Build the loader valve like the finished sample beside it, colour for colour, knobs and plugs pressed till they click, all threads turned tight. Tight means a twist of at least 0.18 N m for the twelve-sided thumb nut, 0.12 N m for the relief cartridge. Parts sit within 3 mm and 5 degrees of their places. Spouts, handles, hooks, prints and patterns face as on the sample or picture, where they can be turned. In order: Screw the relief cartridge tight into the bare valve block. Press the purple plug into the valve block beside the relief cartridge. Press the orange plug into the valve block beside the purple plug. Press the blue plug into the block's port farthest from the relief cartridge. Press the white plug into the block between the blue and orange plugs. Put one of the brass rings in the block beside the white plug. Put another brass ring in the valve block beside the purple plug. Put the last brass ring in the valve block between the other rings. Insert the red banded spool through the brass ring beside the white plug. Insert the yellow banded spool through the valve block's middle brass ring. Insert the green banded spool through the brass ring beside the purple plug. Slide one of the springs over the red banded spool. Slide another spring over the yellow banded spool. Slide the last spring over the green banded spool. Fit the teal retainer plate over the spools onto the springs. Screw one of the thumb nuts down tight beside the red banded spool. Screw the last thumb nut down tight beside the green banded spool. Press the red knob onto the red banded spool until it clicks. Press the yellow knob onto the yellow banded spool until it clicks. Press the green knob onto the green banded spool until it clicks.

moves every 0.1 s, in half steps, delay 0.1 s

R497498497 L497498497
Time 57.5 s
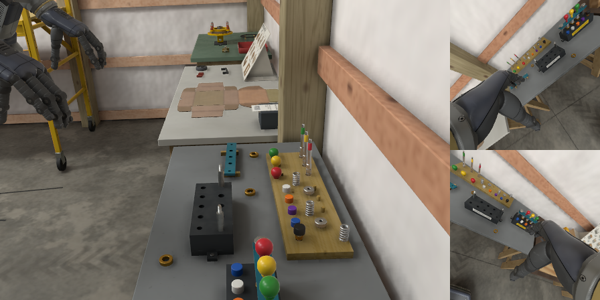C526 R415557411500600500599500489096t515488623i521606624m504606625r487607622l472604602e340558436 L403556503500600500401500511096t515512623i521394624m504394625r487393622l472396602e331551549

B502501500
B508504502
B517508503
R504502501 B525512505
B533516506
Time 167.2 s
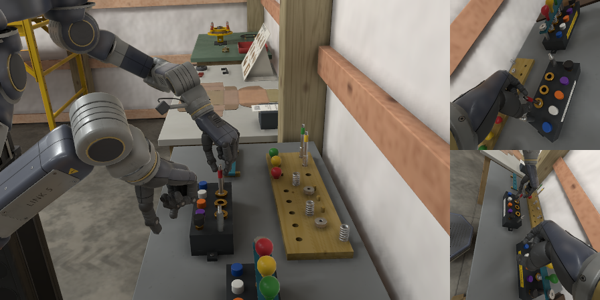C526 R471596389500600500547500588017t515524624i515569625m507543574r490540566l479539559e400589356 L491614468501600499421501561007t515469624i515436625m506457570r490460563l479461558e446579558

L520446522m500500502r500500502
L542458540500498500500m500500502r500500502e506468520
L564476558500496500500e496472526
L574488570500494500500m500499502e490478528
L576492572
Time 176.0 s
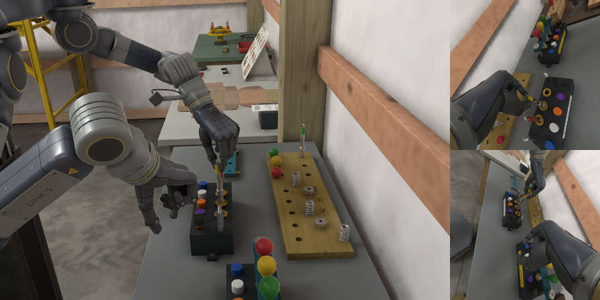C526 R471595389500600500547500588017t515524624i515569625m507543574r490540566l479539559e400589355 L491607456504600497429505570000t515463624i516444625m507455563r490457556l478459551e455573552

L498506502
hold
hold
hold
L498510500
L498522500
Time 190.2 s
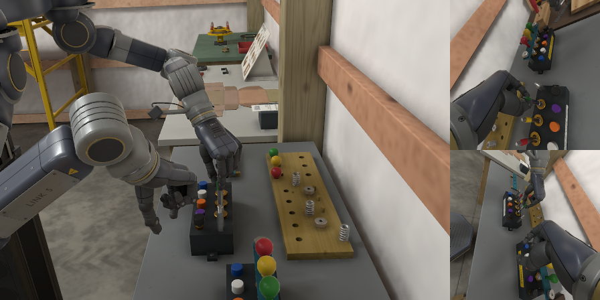C526 R471596389500600500547500588017t515524624i515569625m507543574r490540566l479539559e400589356 L491613445504600498439504579000t517465624i518445626m506455562r489457556l478458551e461570544

L498516502
L498508502
hold
hold
hold
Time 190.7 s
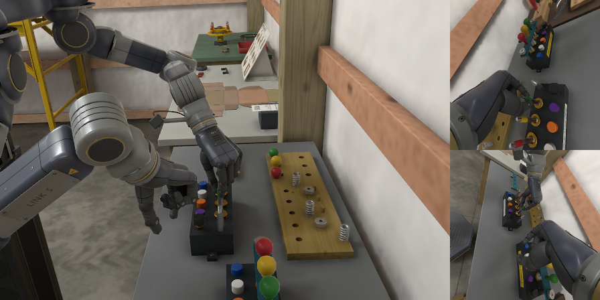C526 R471596389500600500547500588017t515524624i515569625m507543574r490540566l479539559e400589355 L492616445504600498439504579000t517465624i518445626m506455562r489457556l478458551e461571544

Lt500493498i500508497
L498500502t500499500i500501500
Lt500501500i500499500
Lt500502500i500498500
Lt500504500i500497500
Li500497500
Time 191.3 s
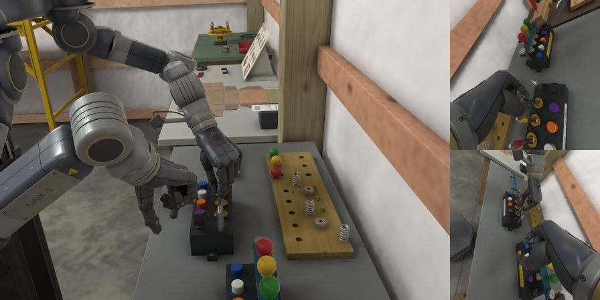C526 R471596389500600500547500588017t515524624i515569625m507543574r490540566l479539559e400589355 L492617445504600498439504579003t516467624i517442626m506455562r489457556l478458551e460571544

Lt500502500i500496500m500500502r500501502l500501501
Lt499500500i499497500m500501505r500501504l501502503
L498496500m500501506l501502506
L498478502t499500500m500500505r500501506l500501504
L500460502t500503500i499496499m500500504l500500502
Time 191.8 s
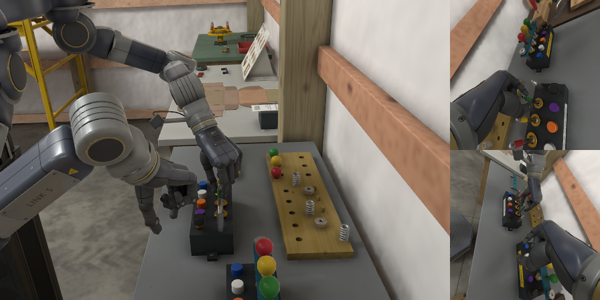C526 R471596389500600500547500588017t515524624i515569625m507543574r490540566l479539559e400589355 L492616445504600498439504579008t516469624i516438626m507456567r490459560l478460555e461571544

L514452506498496502500t500507500i499493499m500499503r500501505l500500502
L532458512496490504500i499494500m500500502r500500502
L560482520494484506500m500500502r500500502
L584508524492478508500l501500501e500498500
L594524526490476510500m500500502e500502496
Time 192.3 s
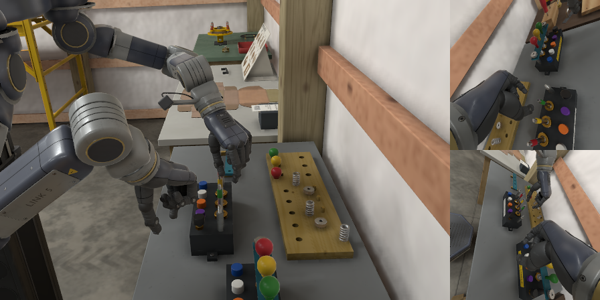C526 R471596389500600500547500588017t515524624i515569625m507543574r490540566l479539559e400589355 L499607447502600496434504575018t515476624i515431625m507456572r490460565l478460558e462567545

L594528528490476508500e502506490
L592530528490476508500l500501501
L592530526490476508500
L592532526492474508500
L590536526492474508500
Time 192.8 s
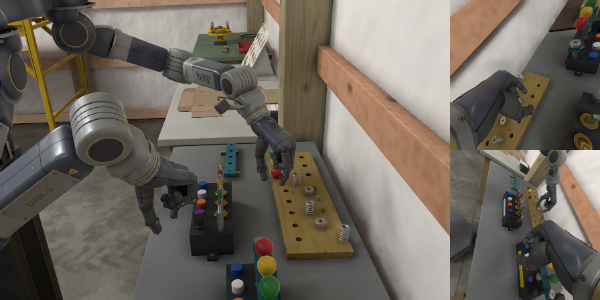C526 R471596389500600500547500588017t515524624i515569625m507543574r490540566l479539559e400589356 L525615453494599486418503557018t515476624i515430626m507456574r490460566l478461559e463569541

L582542524490476506500e512502460
L568546520492480506500e510500460
L542542514494486504500
L518534508498492500500
L502520504500496500500
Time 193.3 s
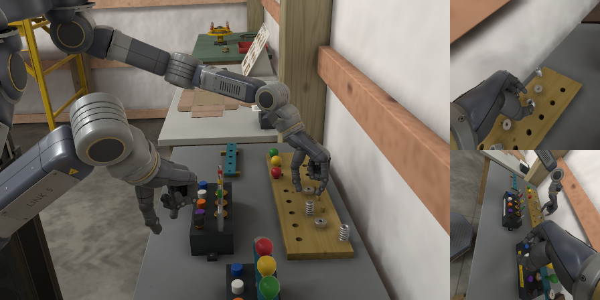C526 R471596389500600500547500588017t515524624i515569625m507543574r490540566l479539559e400589356 L545626458490597478408500540018t515476624i515430626m507456574r490460566l478461560e466570531

hold
hold
L498498502500500498500
hold
hold
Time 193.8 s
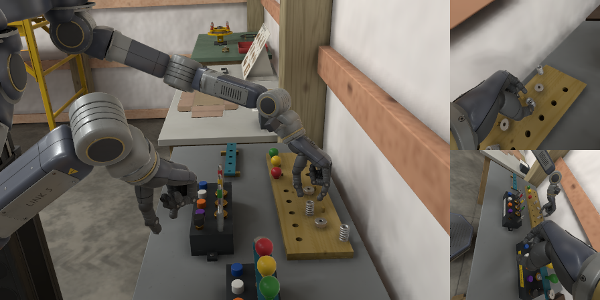C526 R471596389500600500547500588017t515524624i515569625m507543574r490540566l479539559e400589356 L546629459491597478408500538018t515476624i515430626m507456574r490460566l478461560e466571530

hold
L498514502
L498530502t500496500i500505500
L498528502i500506500
L498518502t499496500i500506500
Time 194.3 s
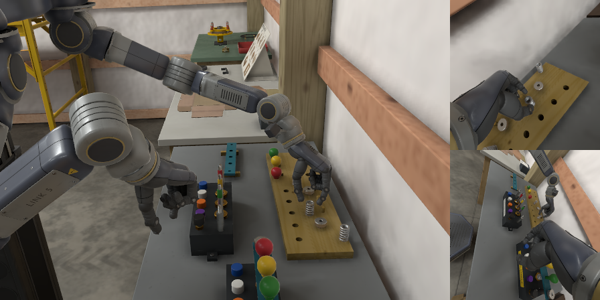C526 R471596389500600500547500588017t515524624i515569625m507543574r490540566l479539559e400589356 L546633459491597478408500538015t516474624i515433626m507456574r490460566l478461560e465572529

Lt499496500i500506500
Lt500496500i501506500
L498498502t500496500i501507500
Lt501497499i501505498
Lt501492498i501509497m500501498r500500498l501499498
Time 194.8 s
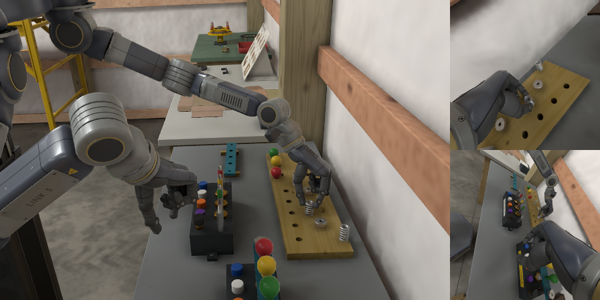C526 R471596389500600500547500588017t515524624i515569625m507543574r490540566l479539559e400589356 L546635459491597478408500538008t515471625i516440627m507456574r490460566l478461560e465573528

Lt501487496i502512495m500500497r500500497
Lt501486496m500500497l501499497
Lt501486496i502513496m500500497r500500497
Lm500500497r500500497l501500498
Lm500500497r500500497l500500498
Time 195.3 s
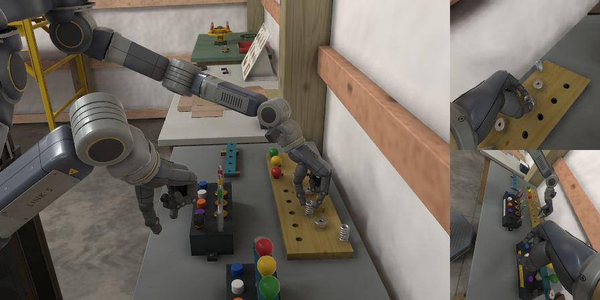C526 R471596389500600500547500588017t515524624i515569625m507543574r490540566l479539559e400589356 L546635459491597478408500538007t515470624i516440626m507456570r490460563l479460556e465573528

L496494502
L496478502m500500497r500499497l500500498
L494458502
L474442506500502500500m500500497r500499497l500499498
L450436512500504500500e492486556
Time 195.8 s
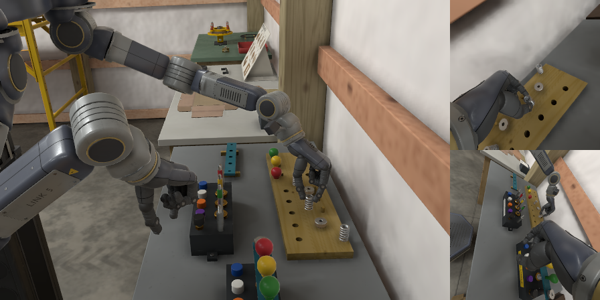C526 R471596389500600500547500588017t515524624i515569625m507543574r490540566l479539559e400589356 L545629459491597478408500539007t515470624i516440626m507456566r490459559l478460553e465572530

L430438514500506502500m500499498r500499498l500499498e482490566
L418444516500506502500e476498562
L412448516500506500500e472502558
L410450516500506500500m500500499r500499499l500499500e470502554
L410452516500506502500e472498548
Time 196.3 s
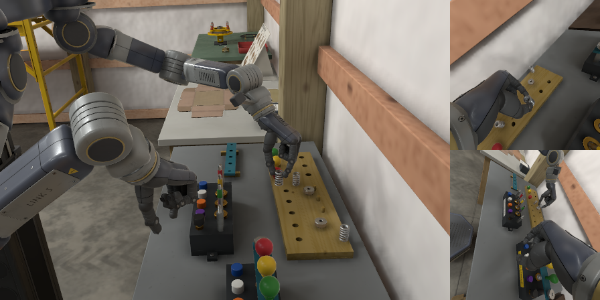C526 R471595389500600500547500588017t515524624i515569625m507543574r490540566l479539559e400589356 L528615462491597478409501542008t515470624i516440626m507455563r490458556l478459551e460571546

L410452516500506502500e472496544
L410452516500506502500e474496540
L410456516500508502500e472498538
L412466516500508502500e472500534
L418476514500506502500e472502528
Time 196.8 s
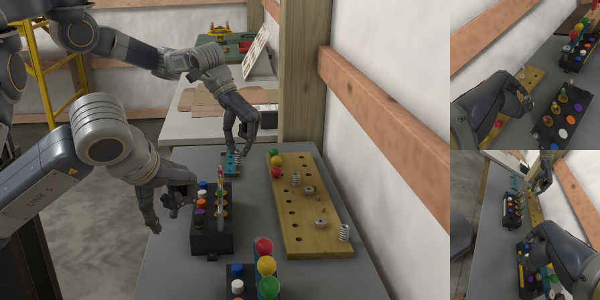C526 R471595389500600500547500588017t515524624i515569625m507543574r490540566l479539559e400589356 L501601467489597479412501548007t515470624i516440626m507455563r490457556l478458551e451571559

L444498508e478508518
L472518504500502502500
L490518502
hold
hold
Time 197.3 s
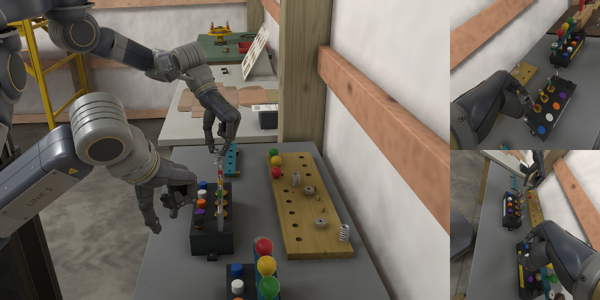C526 R471596389500600500547500588017t515524624i515569625m507543574r490540566l479539559e400589356 L491602468488597479413500550007t515470624i516440626m507455563r490457556l478458551e446573563

hold
hold
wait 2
L498502500
L500506500
L502510500
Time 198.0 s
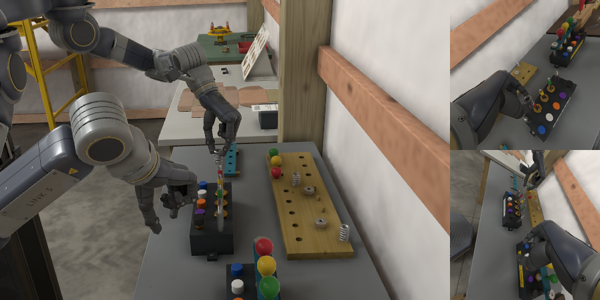C526 R471596389500600500547500588017t515524624i515569625m507543574r490540566l479539559e400589356 L492602468488597479413500550007t515470624i516440626m507455563r490457556l478458551e446573563

L500510500
L498510500
L498510502
L498510502
L498510502
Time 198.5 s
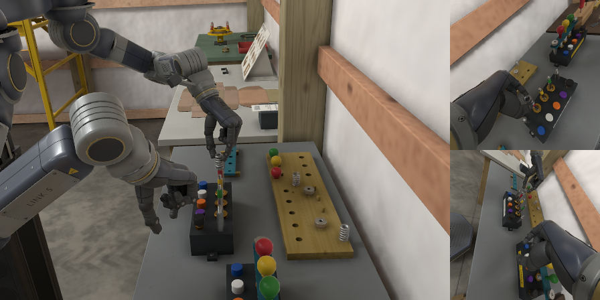C526 R471596389500600500547500588017t515524624i515569625m507543574r490540566l479539559e400589356 L492606468488597479413500550007t515470624i516440626m507455563r490457556l478458551e445575563

L498510500
L498510500
L498506500
L498502502
hold
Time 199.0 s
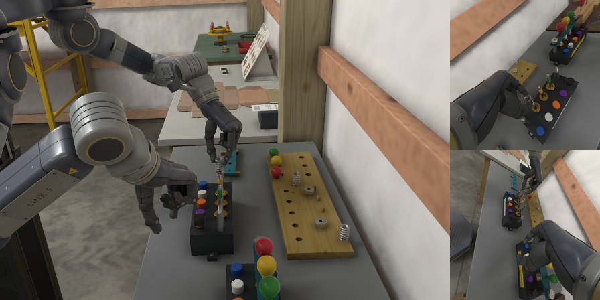C526 R471596389500600500547500588017t515524624i515569625m507543574r490540566l479539559e400589356 L492608468488597479413500550007t515470624i516440626m507455563r490457556l478458551e444576562

hold
hold
L498520500
L498542500
L498554502e482520498
L498554502e482518498
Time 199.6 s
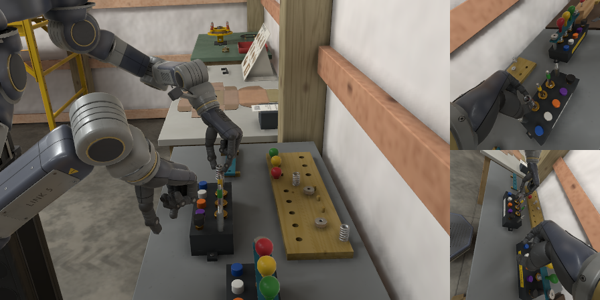C526 R471596389500600500547500588017t515524624i515569625m507543574r490540566l479539559e400589356 L492614468488597479413500550007t515470624i516440626m507455563r490457556l478458551e442579562

L498544502
L498528500
L498514502
hold
hold
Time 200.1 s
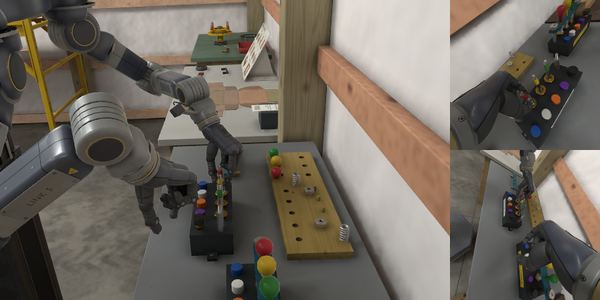C526 R471596389500600500547500588017t515524624i515569625m507543574r490540566l479539559e400589356 L492623468488597479413500550007t515470624i516440626m507455563r490457556l478458551e438582561

hold
L498500500t501493499i501507498
Lt500501500i500501500
Lt500501500i500498500
Lt500502500i500497500
Lt500503500i500496500
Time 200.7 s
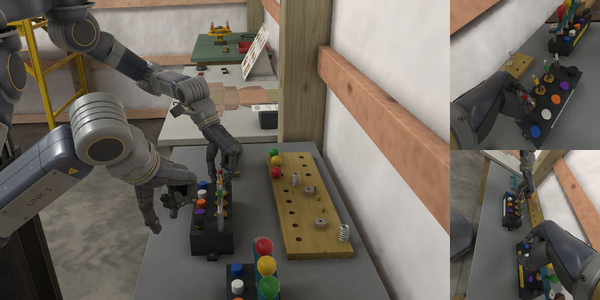C526 R471596389500600500547500588017t515524624i515569625m507543574r490540566l479539559e400589356 L492623468488597479413500550010t515472624i516439626m507455563r490457556l478458551e438582561

Lt500505500i499492500m500500502r500501502l500501501
Lt500503500i499494500m500503504r500503503l501502505
Lt500499500m500500505r500502506l500501503
L498496502t500498500i500500499m500502505r500501504l501501505
L498478502t500499500m499500507l501501504
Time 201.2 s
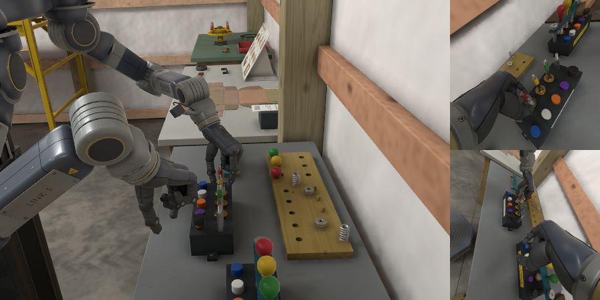C526 R471596389500600500547500588017t515524624i515569625m507543574r490540566l479539559e400589356 L492623468488597479413500550017t515476624i515431626m507457566r490460560l478460555e438582561

L498456500r500500502
L498444500r500500502
L500440502t500502500i500499500m500499502r500500502l500500501e524470506
L514446510r500500502e524466508
L534458520t500501500r500500502e520470508
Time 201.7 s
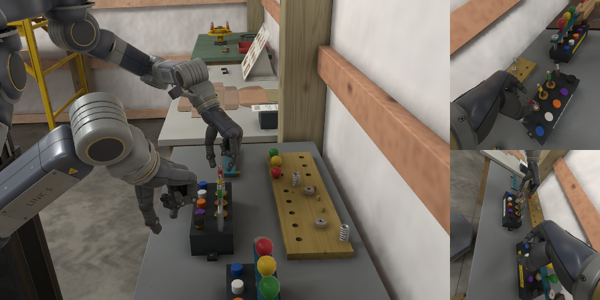C526 R471595389500600500547500588017t515524624i515569625m507543574r490540566l479539559e400589356 L493611468488597479413500550017t515476624i515431625m506457574r490460564l479461559e442578562

L558486534e512478506
L578510544e508486504
L586522548e508494498
L586528548e512496492
L586530548500500498500e516494488
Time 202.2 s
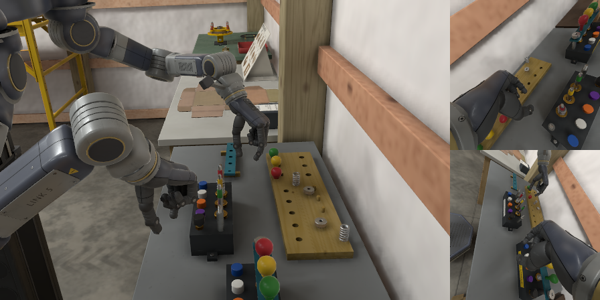C526 R471596389500600500547500588017t515524624i515569625m507543574r490540566l479539559e400589356 L512611478487597479413499550018t515476624i515430625m506456574r490460565l479461559e446572563

L584530548e522496482
L584532548e524498476
L582536546e528498468
L576540542e530500462
L564544538e528504460
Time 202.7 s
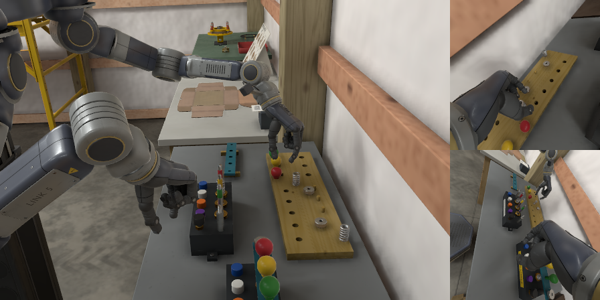C526 R471595389500600500547500588017t515524624i515569625m507543574r490540566l479539559e400589356 L533619490488597479413500550018t515476624i515430625m506456574r490460565l479461559e452571557

L540544526e518506468
L516538512
L502520504
hold
L498498502
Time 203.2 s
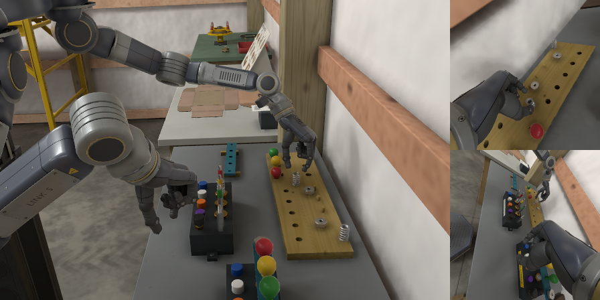C526 R471596389500600500547500588017t515524624i515569625m507543574r490540566l479539559e400589356 L543629495488597479413500550018t515476624i515430625m506456574r490460566l479461559e456573550

L498500502
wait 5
L498498500
hold
hold
L496498500
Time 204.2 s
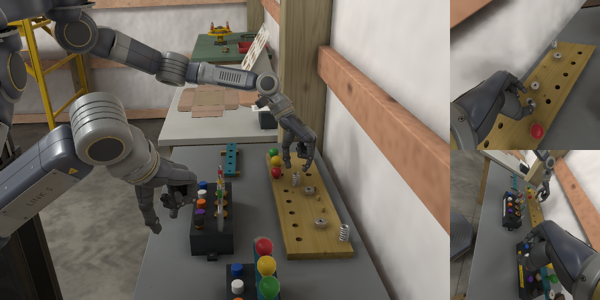C526 R471596389500600500547500588017t515524624i515569625m507543574r490540566l479539559e400589356 L543629495488597479413500550018t515476624i515430625m506456574r490460566l479461559e456573550

hold
L498500502
L498514502
L498528502t500495500i500503500
L498528502i500504500
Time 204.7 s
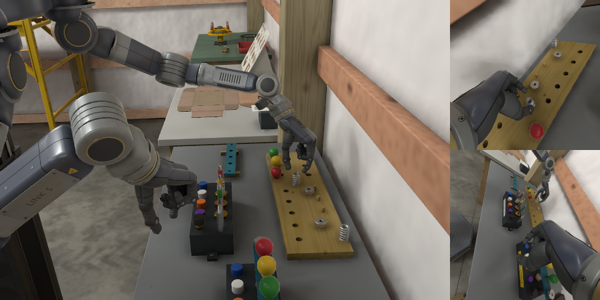C526 R471595389500600500547500588017t515524624i515569625m507543574r490540566l479539559e400589356 L543631495488597479413500550018t515476624i515430625m506456574r490460566l479461559e456573550

L498520500t500495500i500504500
Lt500495500i500504500
Lt500496500i500504500
Lt500496500i500504500
Lt500499500i500501500
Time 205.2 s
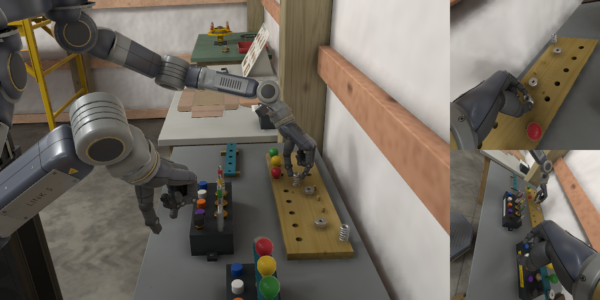C526 R471595389500600500547500588017t515524624i515569625m507543574r490540566l479539559e400589356 L543635495488597479413500550008t515469625i515436626m506456574r490460566l479461559e456575548

Lt500495498i500505498m500500499
Lt500490497i501510497m500500497r500500497l500500498
Lt501487496i502512496l501500497
Lm500500497r500500497
Lm500500497r500500497l501499498
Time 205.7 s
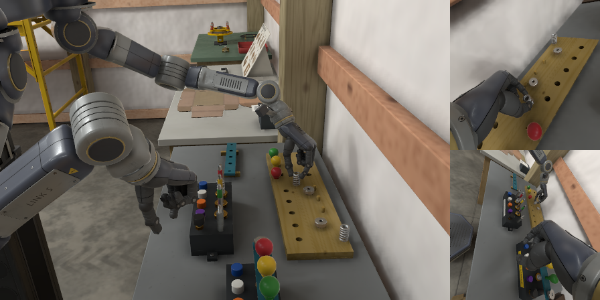C526 R471596389500600500547500588017t515524624i515569625m507543574r490540566l479539559e400589356 L543635495488597479413500550006t515468624i515437625m506456572r490460563l479461557e456575548

Lm500500497r500500497l500500498
L496496502m500500497r500500497l500500498
L496476500500502500500
L492454496m500500497r500499497l500499498
L472438480500502500500e494480528
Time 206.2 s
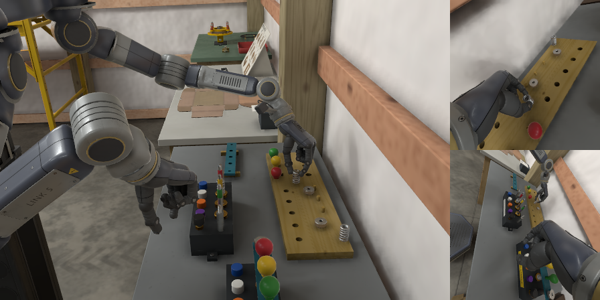C526 R471596389500600500547500588017t515524624i515569625m507543574r490540566l479539559e400589356 L543632495488597479414500551006t515467624i516438625m506456567r491460559l479460554e456575549

L446436464500504500500m500500497l500499498e486484538
L430438452500506500500m500500497r499499499e484488534
L422444446500506500500e484492526
L420450442498506500500e488492520
L420454440498506502500m500499500r500498499l500499499
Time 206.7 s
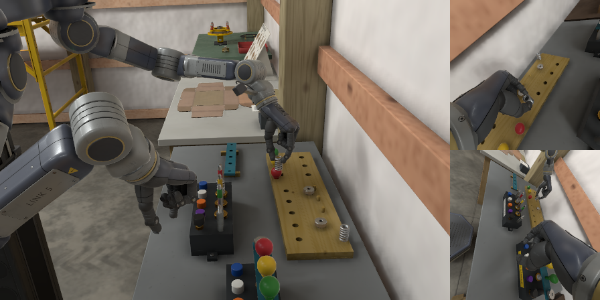C526 R471595389500600500547500588017t515524624i515569625m507543574r490540566l479539559e400589356 L527616484488597480416501554006t515467624i516438625m507456563r490459557l478459552e452571558

L418454440500506502500
L418452442500506500500
L418454442500506500500e510488498
L418456440500506502500e516484494
L420464442500506502500e518488488
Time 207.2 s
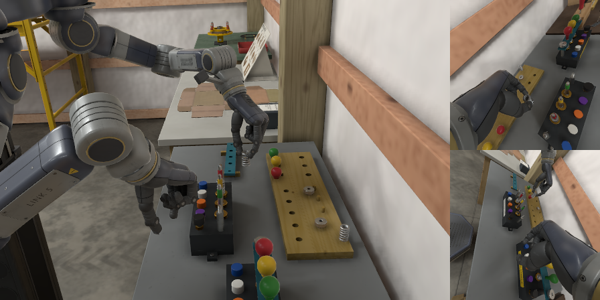C526 R471596389500600500547500588017t515524624i515569625m507543574r490540566l479539559e400589356 L505604467487597481419500558006t515467624i516437625m507455563r490457556l478458551e451569560

L426474446500506500500
L446498462
L470518480
L488518494
L496506500498502500500
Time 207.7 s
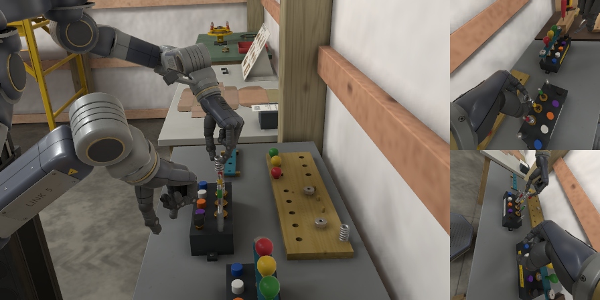C526 R471596389500600500547500588017t515524624i515569625m507543574r490540566l479539559e400589356 L491602457486597481420500561006t515467624i516437625m507455563r490457556l478458551e454569557

hold
hold
hold
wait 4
L500500504
hold
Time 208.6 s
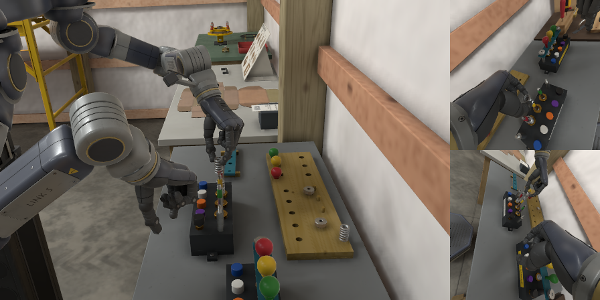C526 R471596389500600500547500588017t515524624i515569625m507543574r490540566l479539559e400589356 L491602457486597480421501561006t515467624i516437625m507455563r490457556l478458551e454570557

hold
hold
L496502500
L496506500
L498508500
L498508502
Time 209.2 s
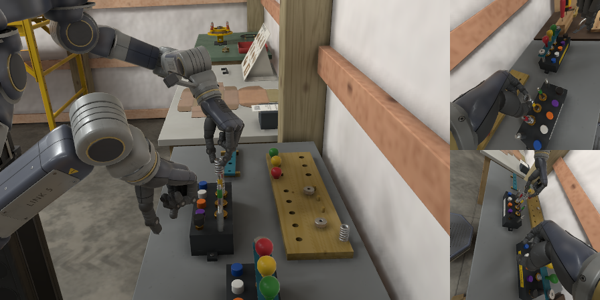C526 R471596389500600500547500588017t515524624i515569625m507543574r490540566l479539559e400589356 L491603457486597480421501561006t515467624i516437625m507455563r490457556l478458551e453570557

L498510502
L498510502
L498510500
L498508500
L498508500
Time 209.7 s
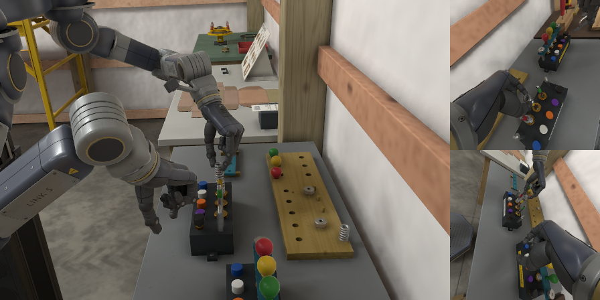C526 R471596389500600500547500588017t515524624i515569625m507543574r490540566l479539559e400589356 L491606457486597480421501561006t515467624i516437625m507455563r490457556l478458551e452572557

L498510502
L498508502
Lt502487496
hold
hold
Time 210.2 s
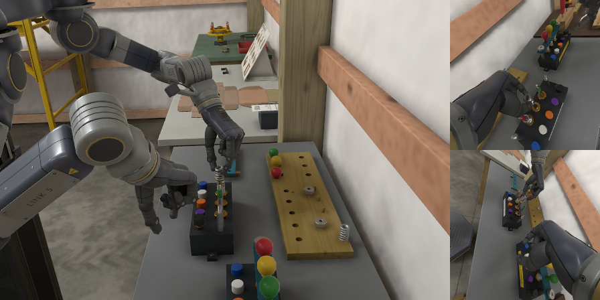C526 R471596389500600500547500588017t515524624i515569625m507543574r490540566l479539559e400589356 L491608457486597480421501561006t515467624i516437625m507455563r490457556l478458551e452573556

L496520502e498502500
L496542502
L498554502
L500554502
L498542502
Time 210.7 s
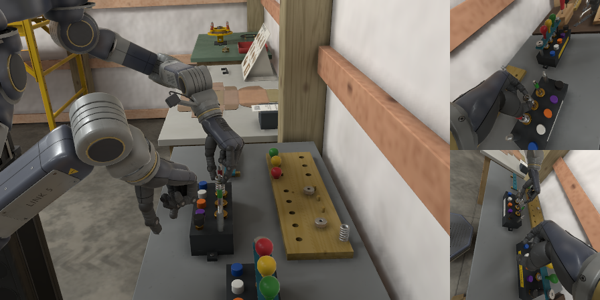C526 R471596389500600500547500588017t515524624i515569625m507543574r490540566l479539559e400589355 L491616457486597480421501561006t516467624i516437625m507455563r490457556l478458551e450576556

L498528502
L498514500
hold
hold
hold
